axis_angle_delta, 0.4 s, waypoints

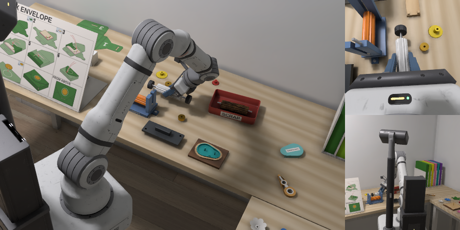R 558 182 43, -22 60 -77, 94 35 0, 29. Base. Camera -347 -748 1205, 50 50 -70, 74 -67 6

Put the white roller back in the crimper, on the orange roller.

position: -3.1 1.3 8.6; rotation: 0.44 0.29 0.85 0.1; gripper: 1.8
base: 0.0 0.0 0.0
